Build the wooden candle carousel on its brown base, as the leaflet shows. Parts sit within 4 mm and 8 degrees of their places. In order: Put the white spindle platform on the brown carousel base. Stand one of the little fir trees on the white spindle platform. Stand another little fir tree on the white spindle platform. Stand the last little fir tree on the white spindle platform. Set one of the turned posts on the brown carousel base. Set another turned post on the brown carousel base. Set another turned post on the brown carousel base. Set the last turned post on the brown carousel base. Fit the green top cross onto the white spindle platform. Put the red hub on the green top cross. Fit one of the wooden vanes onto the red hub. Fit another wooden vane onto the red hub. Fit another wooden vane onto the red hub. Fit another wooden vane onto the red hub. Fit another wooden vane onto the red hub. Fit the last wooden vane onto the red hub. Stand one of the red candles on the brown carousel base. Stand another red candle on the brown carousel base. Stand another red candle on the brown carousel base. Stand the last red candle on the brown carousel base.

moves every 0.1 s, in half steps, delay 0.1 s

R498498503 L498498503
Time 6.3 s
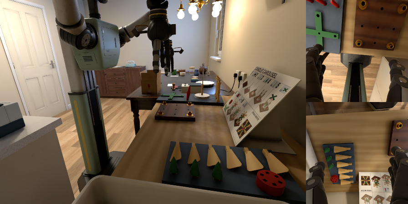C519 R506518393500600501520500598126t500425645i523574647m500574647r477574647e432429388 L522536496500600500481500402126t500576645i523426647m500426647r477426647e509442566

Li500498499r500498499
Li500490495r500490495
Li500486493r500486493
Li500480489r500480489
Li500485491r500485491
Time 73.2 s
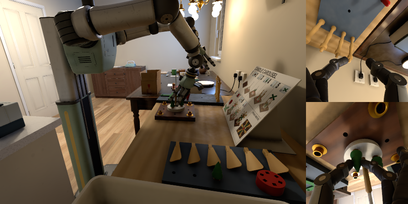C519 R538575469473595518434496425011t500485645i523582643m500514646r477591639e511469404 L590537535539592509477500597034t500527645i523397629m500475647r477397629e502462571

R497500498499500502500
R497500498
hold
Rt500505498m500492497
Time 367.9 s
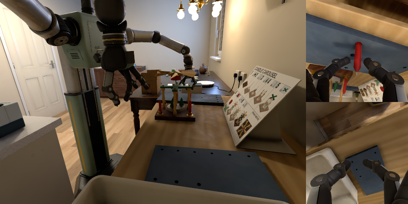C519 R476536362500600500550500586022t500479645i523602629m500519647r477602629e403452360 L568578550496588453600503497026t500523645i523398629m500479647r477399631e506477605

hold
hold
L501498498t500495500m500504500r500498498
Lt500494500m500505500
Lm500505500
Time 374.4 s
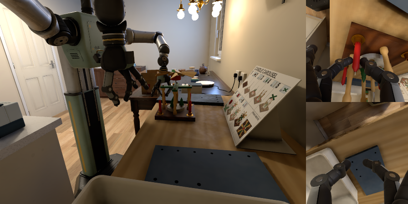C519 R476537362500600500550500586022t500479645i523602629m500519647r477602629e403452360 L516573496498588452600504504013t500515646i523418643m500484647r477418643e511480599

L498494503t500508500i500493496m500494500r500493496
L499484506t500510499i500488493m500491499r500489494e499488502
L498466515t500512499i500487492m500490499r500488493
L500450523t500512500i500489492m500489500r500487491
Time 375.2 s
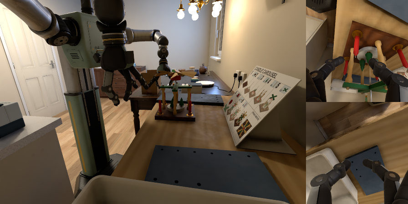C519 R476536362500600500550500586022t500479645i523602629m500519647r477602629e403452360 L517558502499590457600503504055t500536645i523399630m500463647r477398630e507473604

L528422543524502498500e506452487
L529422545527500498500m500499500e509444477
L529424545529500499500
L529424545526500499500
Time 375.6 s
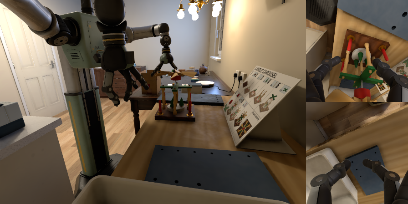C519 R476537362500600500550500586022t500479645i523602629m500519647r477602629e403452360 L523543511500596472600501504063t500541645i523397629m500460647r477397629e507465603

L522440537520500498500e502448478
L519456530515500498500e499450483
L513476524510500499500e497466489
L507492519504502500500e497482493
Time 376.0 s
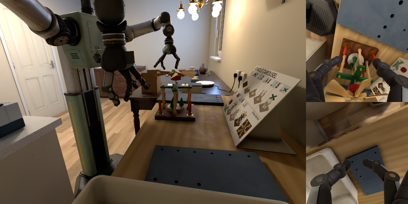C519 R476536362500600500550500586022t500479645i523602629m500519647r477602629e403452360 L528531519501599485600500504063t500541645i523397629m500460647r477397629e506453600

L504496512
hold
hold
L498500499
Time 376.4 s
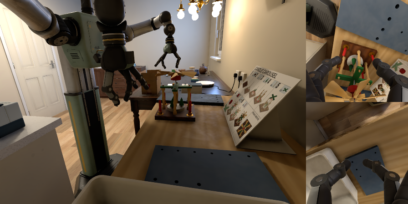C519 R476537362500600500550500586022t500479645i523602629m500519647r477602629e403452360 L529531521500599486600500503063t500541645i523397629m500460647r477397629e506452600

R500502500t500503500m500498500
R507518497498496496500t500506500m500495500e509504501
R516540493495492492500e505508499
R522566490494486487500t500506500m500495500e500524493
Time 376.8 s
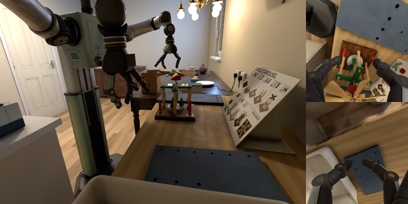C519 R478541361502600499548500588015t500483645i523602629m500516647r477602629e404453360 L529531520501599486600500503063t500541645i523397629m500460647r477397629e506452600

R525584490491478480500t500506500m500495500e497540489
R525592490491476476500t500506500m500495500e483552485
R523594488492476474500t500506500m500495500e477566484
R523594486492476474500t500506500m500495500e482572487
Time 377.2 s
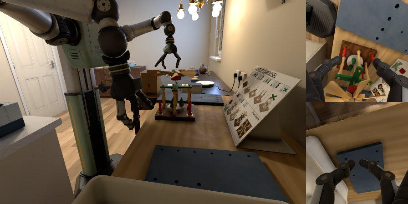C519 R484558359516599495534499594005t500488645i523602629m500511647r477602629e402460358 L529531520501599486600500503063t500541645i523397629m500460647r477397629e506452600

R523592486494476475500t500506500m500495500e486558492
R518578490495482481500t500502500m500497500e491550495
R513560494497488486500t500504498i500498501m500494497r500498501e493548496
R507544497498494492500t500507497i500494505m500490496r500494505e501536498
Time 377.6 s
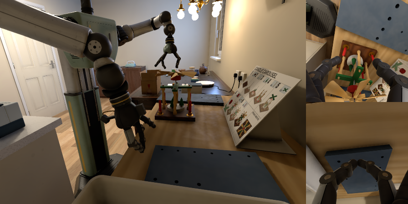C519 R490578356532595496519498598000t500492645i523602630m500507647r477602630e399475356 L529531520501599486600500503063t500541645i523397629m500460647r477397629e506452600

R500532500t500505498i500494505m500494497r500494505e506518501
R500516500i500494504r500495504
Ri500494505r500494505
Rt500503498i500494504m500495498r500494504
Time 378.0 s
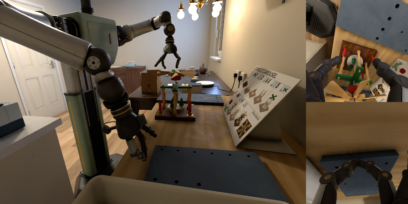C519 R490583356533594496518498598000t500493645i523595635m500507647r477596634e399477356 L529531520501599486600500503063t500541645i523397629m500460647r477397629e506452600

Ri500496503
hold
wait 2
R498498503t500503499
hold
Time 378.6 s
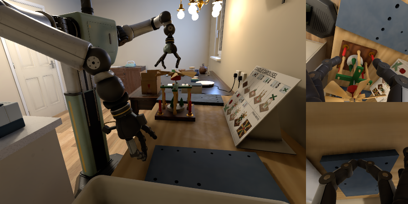C519 R490583356533594496518498598000t500493645i523591638m500507646r477591638e399477356 L529531520501599486600500503063t500541645i523397629m500460647r477397629e506452600

hold
Rm500496498
hold
R501504503
R503518507t500503498
R502526508498500499500
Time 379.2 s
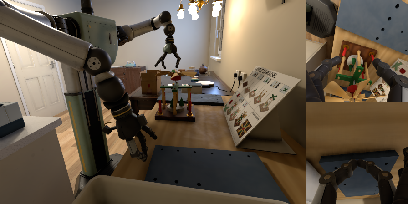C519 R491585357533594496518498598000t500493645i523591638m500507646r477591638e401478356 L529531520501599486600500503063t500541645i523397629m500460647r477397629e506452600

R501530505
R499524502t500502499
R499520502
R499510502
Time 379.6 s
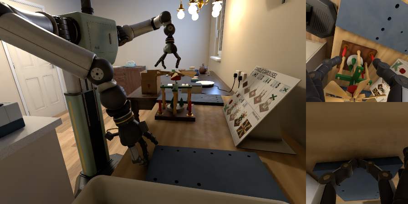C519 R491591357534594495518498598000t500493644i523591638m500507646r477591638e403481356 L529531520501599486600500503063t500541645i523397629m500460647r477397629e506452600

R497504501
hold
hold
hold
R506498501
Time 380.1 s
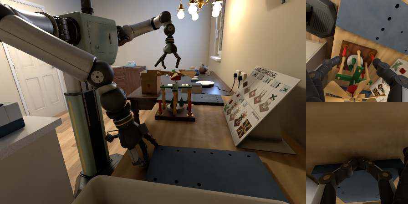C519 R491591357534594495518498598000t500493644i523591638m500507646r477591638e403481356 L529531520501599486600500503063t500541645i523397629m500460647r477397629e506452600

R513496501t500502499m500497499
R519496500
R522498499500502500500
R531496500t500503498i500498501m500493497r500499501
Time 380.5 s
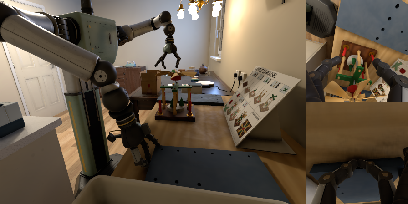C519 R493591357533594495519498598000t500493644i523591638m500507646r477591638e406481357 L529531520501599486600500503063t500541645i523397629m500460647r477397629e506452600

R538496500i500496503r500496503
R542496500501500498500t500504499i500494503r500494504
R538496500i500494503m500493497
R535494500499502497500t500505499
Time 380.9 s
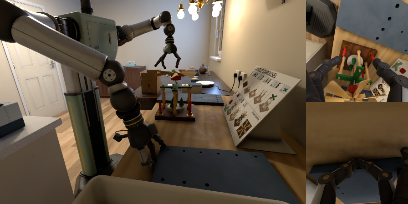C519 R499592357532595496520498598000t500493644i523585641m500506646r477588640e412482358 L529531520501599486600500503063t500541645i523397629m500460647r477397629e506452599

R533496499i500498501r500496502e532496510
R531496500i500499501m500492497e530498509
R525496501t500505498i500499501r500496502 L499500502
Rt500506498r500496502
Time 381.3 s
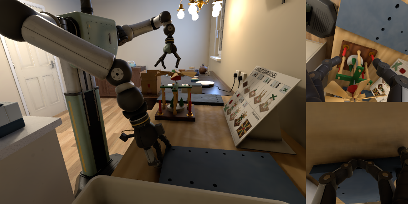C519 R503592357532595495521498598000t500493644i523583643m500506646r477586641e416482360 L529531520501599486600500503063t500541645i523397629m500460647r477397629e506452600

R513496501m500491497
R502496501r500496502
R492496502
R489496503
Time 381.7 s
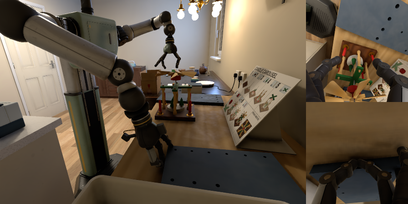C519 R504591357533594496520497598000t500493645i523583643m500506647r477584642e415482359 L529531521501599486600500503063t500541645i523397629m500460647r477397629e506452600

hold
hold
hold
Rt500504499i500502499m500495498r500501499
Rt500503499i500504497r500504498
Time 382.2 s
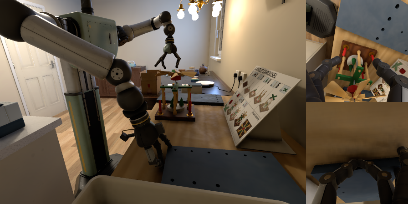C519 R503591357533594495520498598000t500493645i523583643m500506647r477583642e414482359 L529531520501599486600500503063t500541645i523397629m500460647r477397629e506452600

R495486501t500501499i500506497m500497498r500505497
R489464503499500502500t500493499i500511494m500505499r500509495
R482438506500500507500t500485500i500512492m500514500r500512492
R478416510502500513500t500483500i500512491m500516500r500512491
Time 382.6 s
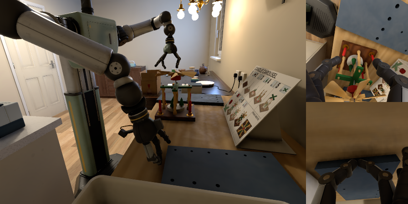C519 R501584357531595495520498598004t500488645i523593637m500511646r477592637e412478358 L529531520501599486600500503063t500541645i523397629m500460647r477397629e506452600

R478402510503500518500i500509493r500510492
R476400509503500523500i500506495e518442509
R479412508504500521500t500497500r500504497
R484434507502500515500
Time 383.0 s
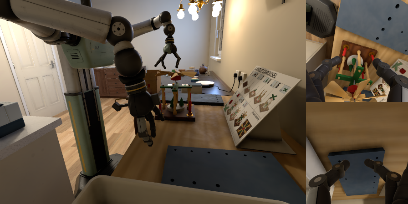C519 R496564359518598497520500598029t500476645i523601630m500523646r477602629e412467359 L529531521501599486600500503063t500541645i523397629m500460647r477397629e506452600

R489458503501502510500i500502498
hold
R497496501
hold
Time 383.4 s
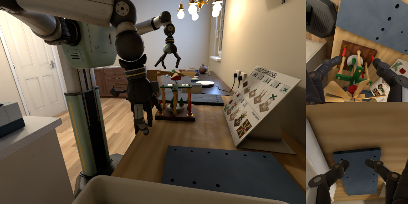C519 R495559359514599497521500598030t500475645i523601631m500523647r477603629e413464360 L529531520501599486600500503063t500541645i523397629m500460647r477397629e506452600

hold
hold
hold
hold
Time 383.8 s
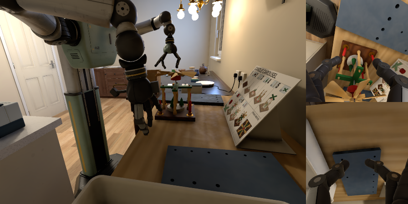C519 R495559359513599497521500598030t500475645i523601631m500523647r477603629e413464360 L529531520501599486600500503063t500541645i523397629m500460647r477397629e506452600

hold
hold
hold
hold
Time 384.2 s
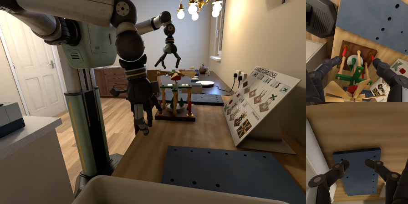C519 R495559359513599497521500598030t500475645i523601631m500523647r477603629e413464360 L529531520501599486600500503063t500541645i523397629m500460647r477397629e506452600

done
